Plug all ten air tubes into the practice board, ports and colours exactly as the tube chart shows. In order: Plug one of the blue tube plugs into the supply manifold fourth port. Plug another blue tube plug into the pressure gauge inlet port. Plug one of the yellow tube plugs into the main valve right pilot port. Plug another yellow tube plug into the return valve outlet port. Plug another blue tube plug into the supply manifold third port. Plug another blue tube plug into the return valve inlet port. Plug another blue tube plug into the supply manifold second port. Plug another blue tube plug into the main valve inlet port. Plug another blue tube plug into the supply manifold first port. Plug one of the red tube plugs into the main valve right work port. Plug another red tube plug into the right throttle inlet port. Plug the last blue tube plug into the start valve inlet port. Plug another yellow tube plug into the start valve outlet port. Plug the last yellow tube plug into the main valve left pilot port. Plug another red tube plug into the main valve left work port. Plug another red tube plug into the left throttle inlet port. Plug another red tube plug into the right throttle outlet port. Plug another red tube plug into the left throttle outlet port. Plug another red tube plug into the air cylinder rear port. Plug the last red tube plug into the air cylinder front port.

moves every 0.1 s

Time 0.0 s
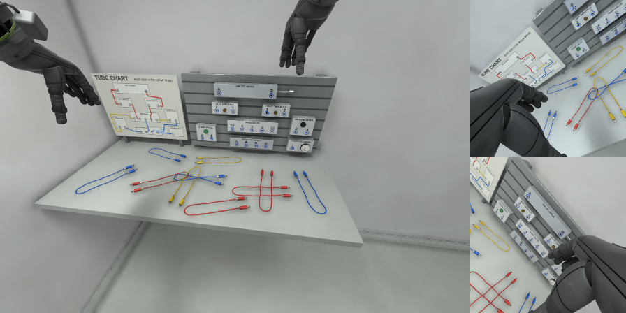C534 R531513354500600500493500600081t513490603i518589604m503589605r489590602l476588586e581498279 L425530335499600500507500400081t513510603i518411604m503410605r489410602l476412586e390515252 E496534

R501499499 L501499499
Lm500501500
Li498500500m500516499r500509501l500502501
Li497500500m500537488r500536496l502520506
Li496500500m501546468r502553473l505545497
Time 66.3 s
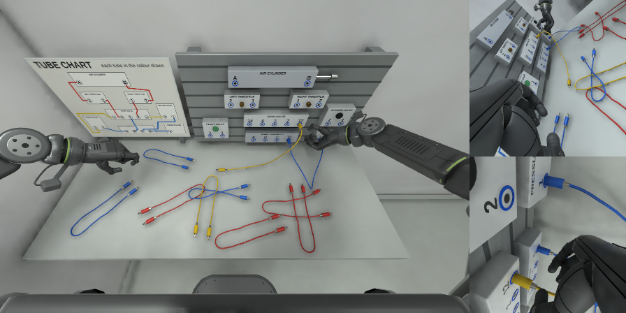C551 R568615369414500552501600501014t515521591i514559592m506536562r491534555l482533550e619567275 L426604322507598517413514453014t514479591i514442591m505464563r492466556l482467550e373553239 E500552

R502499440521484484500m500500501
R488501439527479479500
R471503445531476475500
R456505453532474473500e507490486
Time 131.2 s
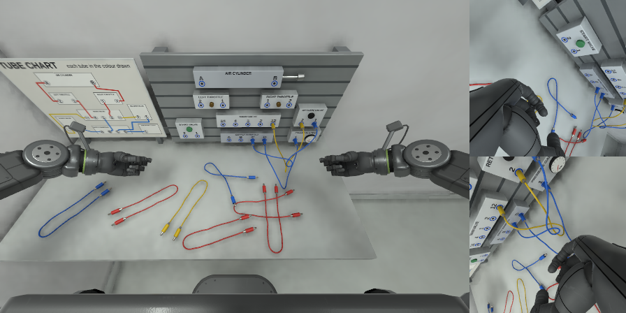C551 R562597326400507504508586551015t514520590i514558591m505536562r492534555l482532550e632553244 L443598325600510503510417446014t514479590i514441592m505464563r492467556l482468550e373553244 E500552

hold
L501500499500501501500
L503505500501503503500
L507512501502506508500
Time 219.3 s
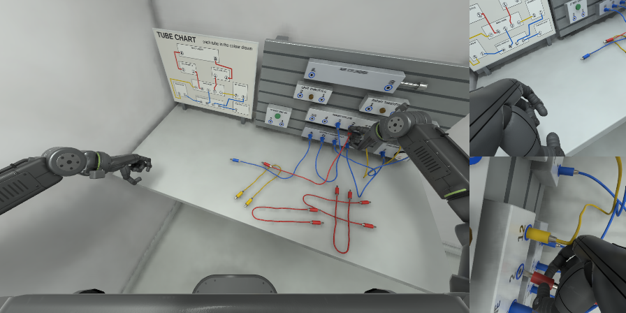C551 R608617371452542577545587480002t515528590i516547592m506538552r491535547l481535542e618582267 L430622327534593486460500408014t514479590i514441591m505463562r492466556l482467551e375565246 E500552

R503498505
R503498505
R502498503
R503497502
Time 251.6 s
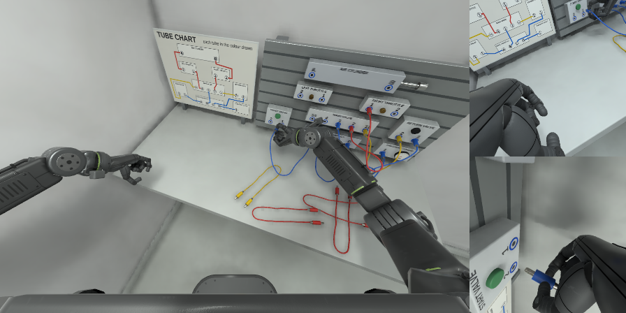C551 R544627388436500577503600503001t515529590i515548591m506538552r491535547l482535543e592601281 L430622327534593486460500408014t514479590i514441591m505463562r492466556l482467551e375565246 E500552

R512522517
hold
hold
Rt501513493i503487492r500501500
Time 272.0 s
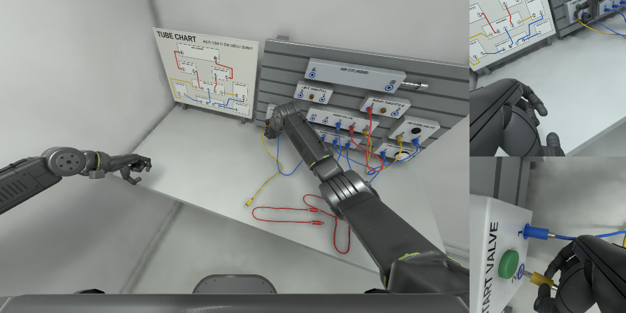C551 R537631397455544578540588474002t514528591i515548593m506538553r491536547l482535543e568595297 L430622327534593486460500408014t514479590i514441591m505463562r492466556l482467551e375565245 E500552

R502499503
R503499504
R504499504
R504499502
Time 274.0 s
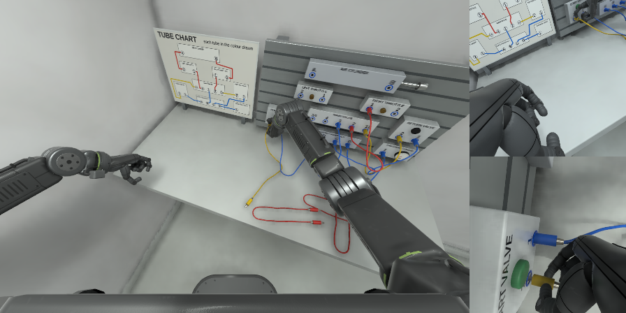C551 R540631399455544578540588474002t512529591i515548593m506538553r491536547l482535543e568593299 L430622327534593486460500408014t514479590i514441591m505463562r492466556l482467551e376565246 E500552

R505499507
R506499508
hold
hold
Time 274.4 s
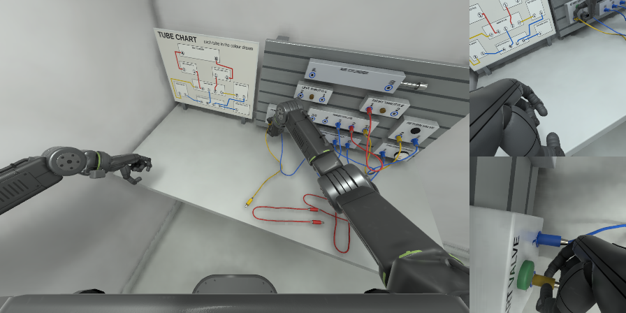C551 R540631401456544578540588474001t512529590i515548593m506538553r491536547l482535543e567592301 L430622327534593486460500408014t514479590i514441591m505463562r492466556l482467551e376565247 E500552

hold
hold
R503500500t505520488i505480485
R502499498t505515492i504483489
Rt504513493i503486491
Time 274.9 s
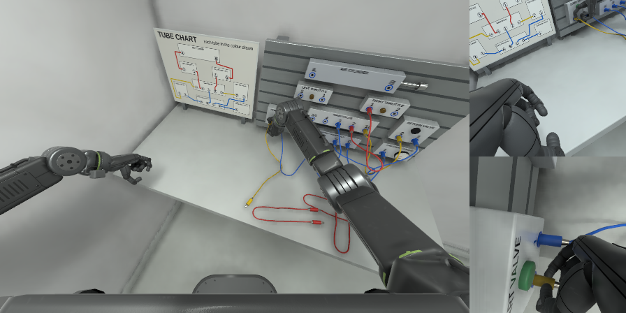C551 R540631401456544579540588474001t512529591i515548593m506538553r491536547l482535542e567592300 L430622327534593486460500408014t514479590i514441591m505463562r492466556l482467551e376565246 E500552

Rt504511495i503488493
Rt503509496i502489494
R502499499t503508496i502491494
Ri502491495
Rt503507497i502492496
Rt502506497i501494496m500500501r500500501l500500501
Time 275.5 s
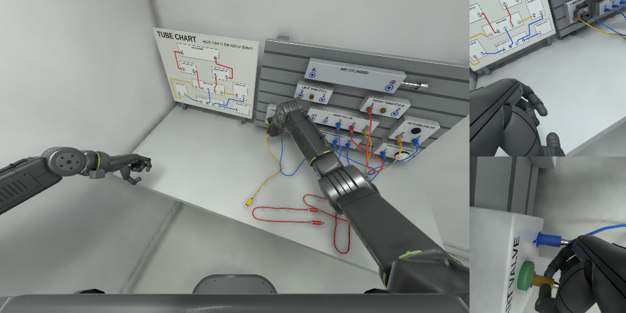C551 R540631400456544578540588474002t513528591i515548593m506538553r491536547l482535542e567593299 L430622327534593486460500408014t514479590i514441591m505463562r492466556l482467551e376565246 E500552

Rt501500499i500500497m500499504r500498503
Rt501494500i499507498m500498507r500498506l501499504
Rt501492500i499509499m500500505r500498507l501498506
Rt500492500i499509500m499500505
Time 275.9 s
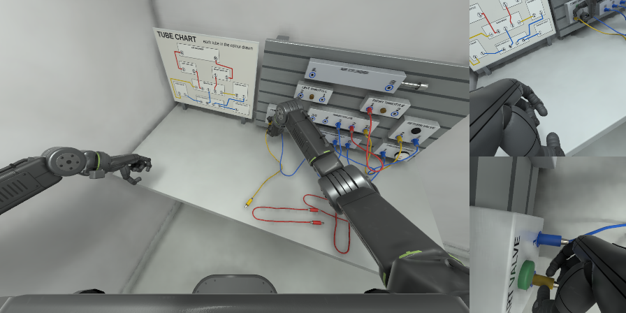C551 R540631400456544578540588474009t514524591i515554591m506536559r491534552l482534547e567593299 L430622327534593486460500408014t514479590i514441591m505463562r492466556l482467551e376565246 E500552

Rt500496500i499507500m499500504l500499503
Rt500499500i499505500m500500503r500500501
Rl500500501
hold
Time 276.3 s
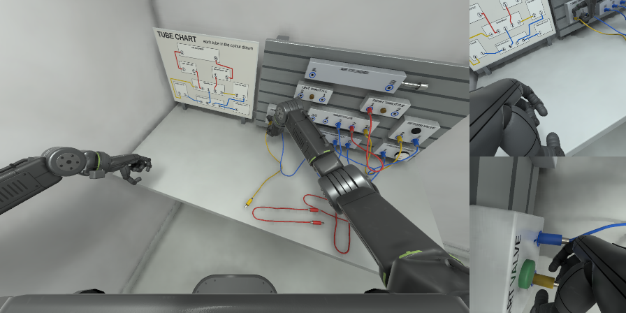C551 R540630400456544578540588474016t514520591i514561592m505537563r491534555l482533549e567592299 L430622327534593486460500408014t514479590i514441591m505463562r492466556l482467551e376565246 E500552

hold
R503499493i500499500
R505495484e516509490
R507492473500499500500i500499500e526515482
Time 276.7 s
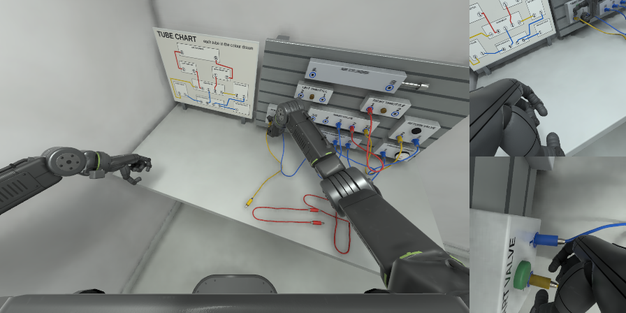C551 R540630398456544578540588474015t514520591i514560591m505537563r491534555l482533550e569593298 L430622326534593485460500408014t514479590i514441591m505463562r492466556l482467551e376565245 E500552

R508489464500497500500i500499500
R508487459501488498500
R506487457501474494500i500499500
R504488458502462491500e544498479
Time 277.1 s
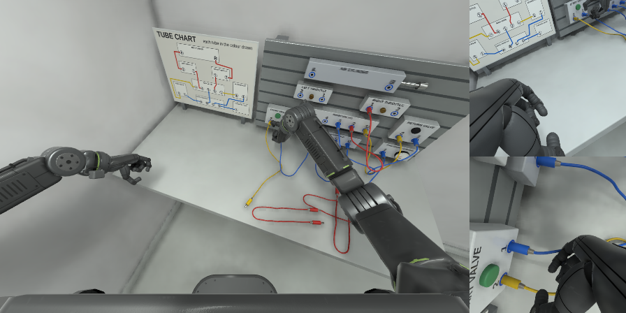C551 R542626385446545571547586481015t514520591i514559591m505537563r491534555l482533550e579599291 L430622327534593486460500408014t514479590i514441591m505463562r492466556l482467551e375565246 E500552

R501490460503455490500e550485484
R498491461505452490500e553473488
R496493461506451491500e548471489
R495495460507450492500
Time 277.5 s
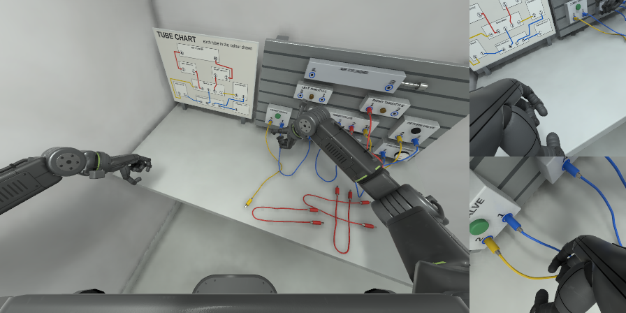C551 R540624372422549539558580514015t514520591i514558591m505537563r491534555l482533550e595593286 L430622327534593485460500408014t514479590i514441591m505463562r492466556l482467551e375565246 E500552

R493496460508450493500
R492497461510450493500
R490497461512451494500
R489499462514451495500
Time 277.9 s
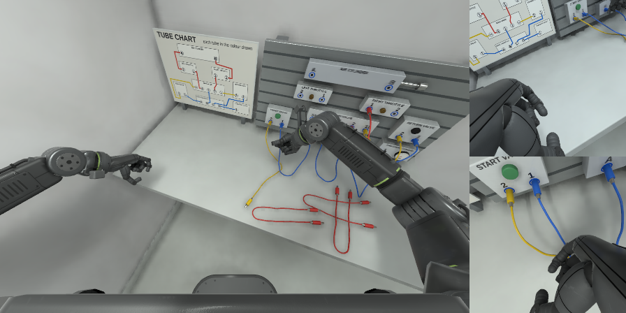C551 R537623359416554501546572552015t514520591i514558591m505537563r491534555l482533550e603589282 L430622327534593485460500408014t514479590i514441591m505463562r492466556l482467551e375565246 E500552

R487500462516451496500
R485503463517452497500
R484504464518453498500
R483507465519453499500
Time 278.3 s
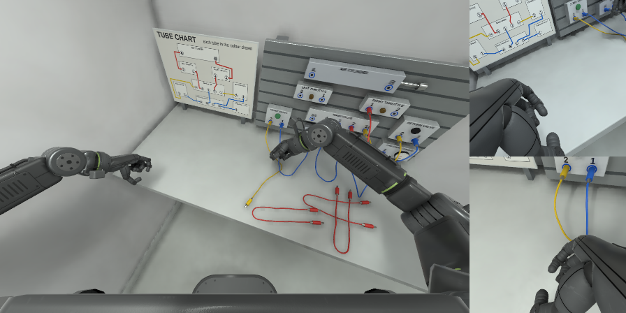C551 R533624347427560469513557581015t514520591i514558591m505537563r491534555l482533550e606589279 L430622327534593485460500408014t514479590i514441591m505463562r492466556l482467551e375565246 E500552

R484509467521454500500
R484511468522455501500
R484513469523456502500
R484516471524457503500
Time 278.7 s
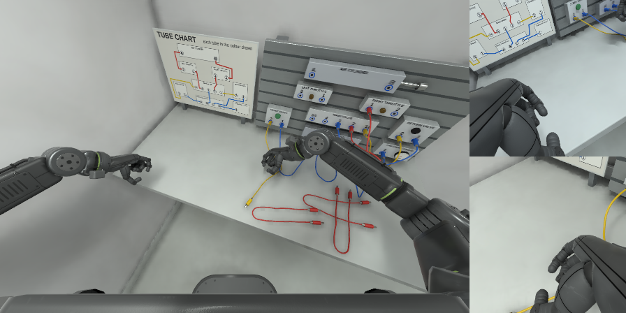C551 R528628336447570453469536588015t514520591i514558591m505537563r491534555l482533550e606591277 L430622327534593486460500408014t514479590i514441591m505463562r492466556l482467551e375565246 E500552

R485519474526457504500
R484524475527458505500
R483530475528459506500
R486528478524467506500
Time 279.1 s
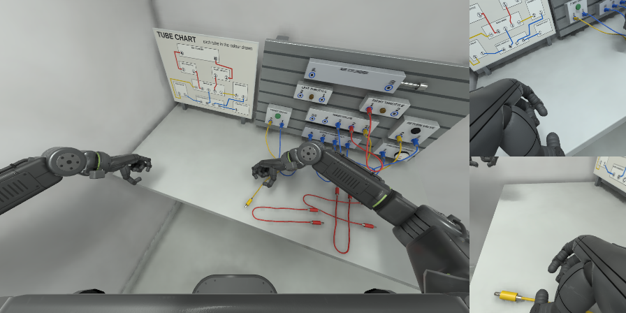C551 R523637328465582454430509571015t514520591i514558591m505537563r491534555l482533550e604596275 L430622327534593486460500408014t514479590i514441591m505463562r492466556l482467551e375565246 E500552

R491519485516479504500
hold
hold
hold
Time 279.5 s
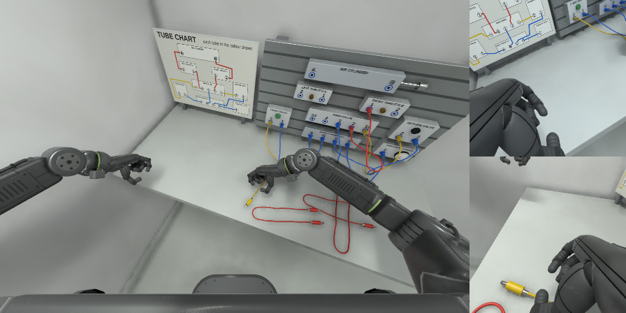C551 R522640326468585458421500561015t514520591i514558591m505537563r491534555l482533550e602599274 L430622327534593486460500408014t514479590i514441591m505463562r492466556l482467551e375565246 E500552

hold
R494504493500499500500t500502500i500497500
R488509486i500498499m500500499
R485515482t500503499i500497499m500500497r500500498l500500498
R485519482500499501500t500500499i500499500m499500500r500500501l501500500
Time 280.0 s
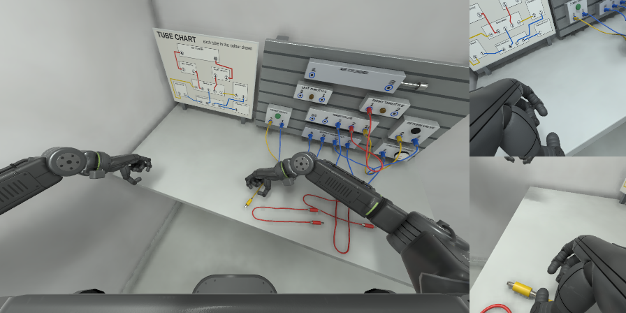C551 R519643323469585458420501561012t514522590i514556591m505537561r491534555l482533549e601600273 L430622327534593486460500408014t514479590i514441591m505463562r492466556l482467551e375565246 E500552

R488522485t500501499i500498500m499500500r500500499
R492523488500499500500t500500501i500500501m500500502r500500501l500500501
R496521492t500501500i500499500m500500501
R498517496t500503499i500497499m500500498r500500498l500500498
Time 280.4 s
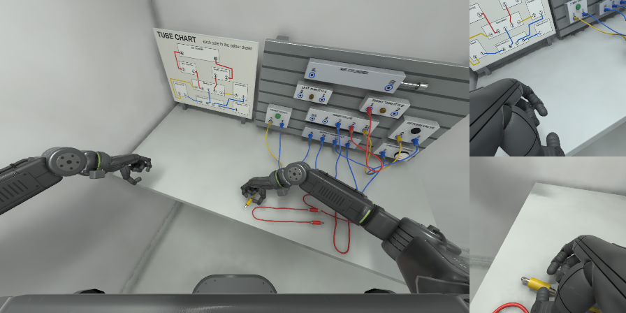C551 R515650319469585457420500560010t514523590i514555591m505536562r491534555l482533550e599603271 L430622327534593486460500408014t514479590i514441591m505463562r492466556l482467551e375565246 E500552

R499511498500500500500t500501500i500499500m501500500r500500501l500500501
Rt500500501i500501501m500500501r500500501l500500501
Rt500499501
R501500499i500501500
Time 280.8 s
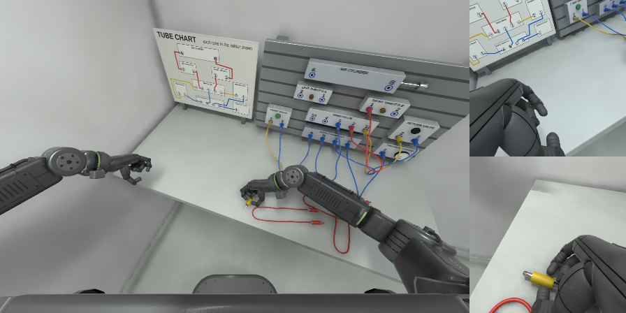C551 R515653318469585457420500560009t514524590i515555592m505536562r492534556l482533550e598604271 L430622327534593486460500408014t514479590i514441591m505463562r492466556l482467551e375565246 E500552

hold
Rt500499500
Rt500501500i500498500
Rt500504500i500495500
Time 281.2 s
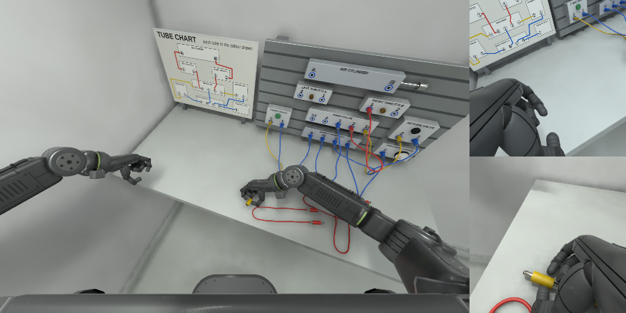C551 R515653318469585457420500560009t514524590i515555592m505536562r492534556l482533550e598604271 L430622327534593486460500408014t514479590i514441591m505463562r492466556l482467551e375565246 E500552

hold
Ri501495500
Rt500498500i501495500
R500496499i500499500
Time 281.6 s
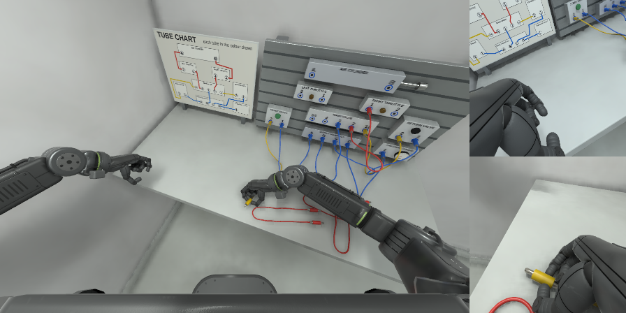C551 R515653318469585457420500560004t515527591i515550592m505536562r492534556l482533550e598604271 L430622327534593486460500408014t514479590i514441591m505463562r492466556l482467551e375565246 E500552

R500492499t500503498i500496497m500500499r500500499l501500499
R501485499t501511495i502490494m500500497r500500497l501500498
R501481500i502491495
R501483500t501506498i501494498m500500497l501500498
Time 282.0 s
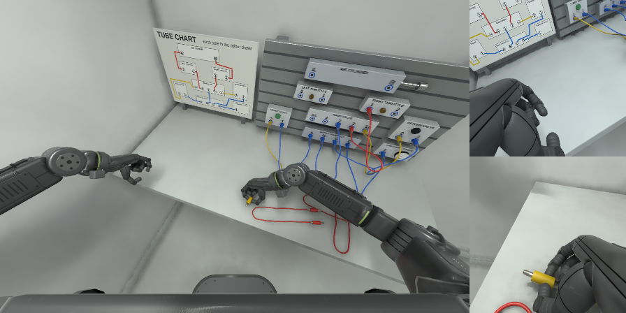C551 R515649318469585458420500560002t514528589i516548591m505536560r492534553l482533549e599603271 L430622327534593486460500408014t514479590i514441591m505463562r492466556l482467551e375565246 E500552

R500489500m500500497r500500498l501500498
Rr500500498
Rm500500497r500500498l500500498
hold
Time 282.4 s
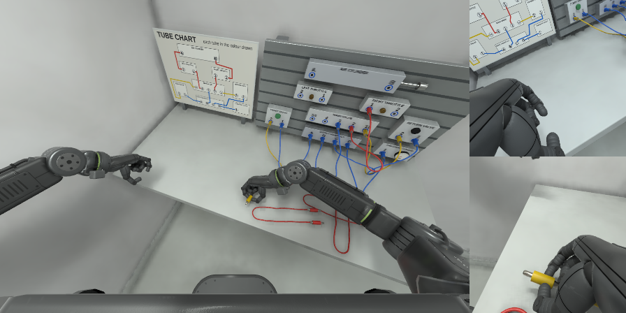C551 R515647319469585457420500560002t515527590i516548592m505536557r492534551l483533546e600602271 L430622327534593486460500408014t514479590i514441591m505463562r492466556l482467551e375565246 E500552

Ri501494496m500500498r500500498l500500498
R501496499498503500500m500500498r500500498
R503487500492512499500
R505478501486521498500
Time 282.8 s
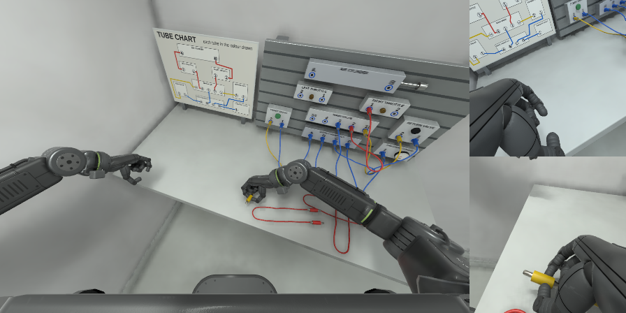C551 R515646319467584456422502563002t515527590i516548591m505537554r492533549l482533544e600602271 L430622327534593486460500408014t514479590i514441591m505463562r492466556l482467551e375565246 E500552

R507473503482527498500t501507497m500501499r500501499l500501499
R509472504480529499500t501508496i501492496
R512473506480530500500t501510496i501491495r500501499
R515474507481530500500t501511495i502489494l500501499
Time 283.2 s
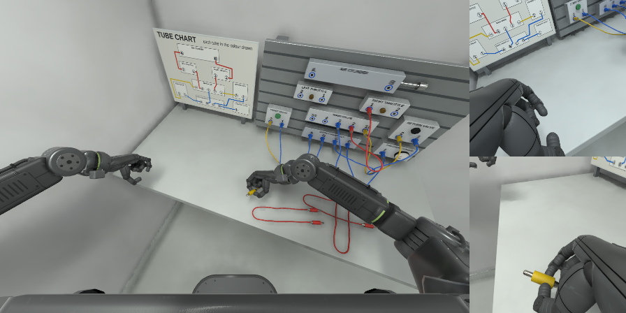C551 R517637320455575452445519581002t514528590i515548591m505537553r492534548l482534544e604599270 L430622327534593486460500408014t514479590i514441591m505463562r492466556l482467551e375565246 E500552

R518476509481531501500t502512494i503488493r500501499
R519477510481531502500t502514493i503487492
R521479512482532502500
R523480514482531503500r499501499
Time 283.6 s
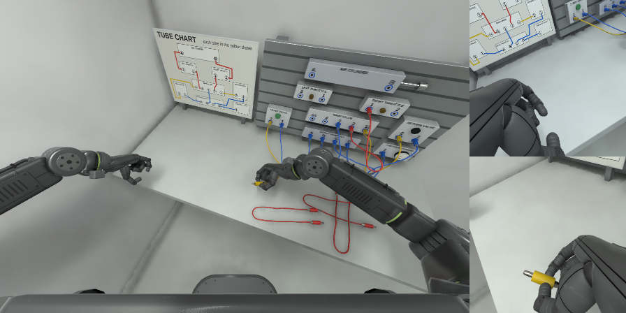C551 R523629323438565456475537590002t514528589i515548591m505537553r492535547l482535543e609596267 L430622327534593486460500408014t514479590i514441591m505463562r492466556l482467551e375565246 E500552

R525482515483532503500t502513493
R526483517483532504500
R527485518484532505500e512488494
R529486519484532506500
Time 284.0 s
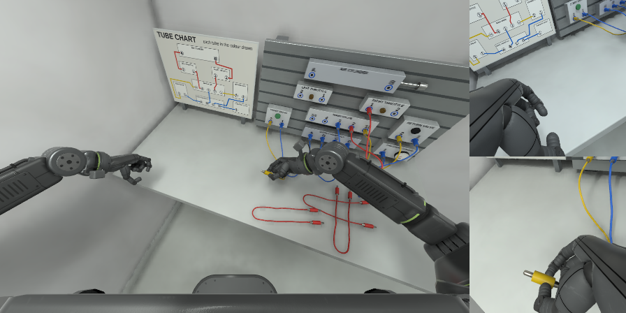C551 R530623329422555470505553584002t514528589i515548591m505537553r491536547l482535543e613592265 L430622327534593486460500408014t514479590i514441591m505463562r492466556l482467551e375565246 E500552

R529486520485532507500
R530487521485532507500
R530488523486532507500
R530490524486532508500
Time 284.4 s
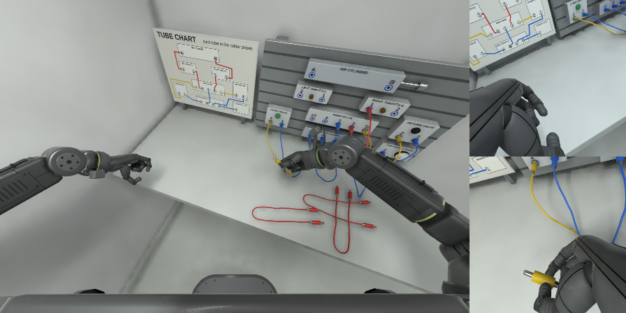C551 R539618337411545492528568568002t514528589i515548591m505537553r491536547l482535543e616589263 L430622327534593486460500408014t514479590i514441591m505463562r492466556l482467551e375565246 E500552

R530492525487533509500
R531493526487533509500
R531494527488533510500
R530495527489533510500
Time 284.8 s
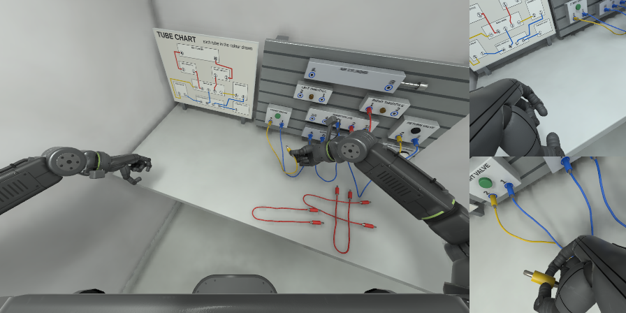C551 R549616347409536519541580544002t514528589i515548591m505537553r491536547l482535543e617588262 L430622327534593486460500408014t514479590i514441591m505463562r492466556l482467551e375565246 E500552

R529496528489533511500
R528496529490533512500
R528497530490532512500
R527498531491532513500
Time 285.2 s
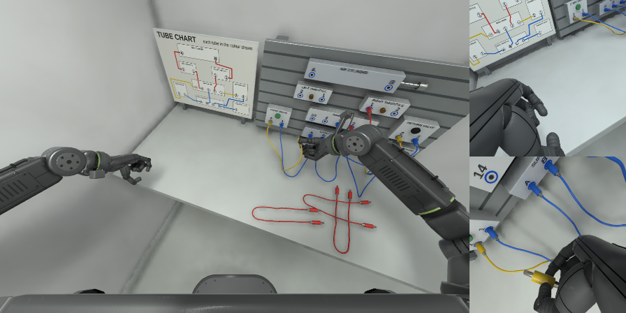C551 R558614357417529547541589518002t514528589i515548591m505537553r491536547l482535543e615590264 L430622327534593486460500408014t514479590i514441591m505463562r492466556l482467551e375565246 E500552

R525499531491533513500
R523500532492531513500
R523501533494527512500
R522502535496521509500
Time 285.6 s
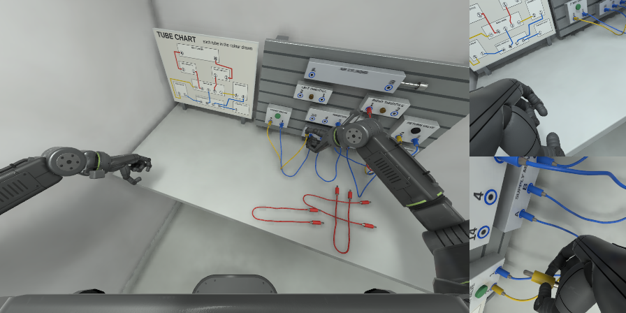C551 R566614369433524570530595497002t514528589i515548591m505537553r491536547l482535543e611592268 L430622327534593486460500408014t514479590i514441591m505463562r492466556l482467551e375565246 E500552

R521503537498514506500
R517503534
R511502523
R505501511500501500500
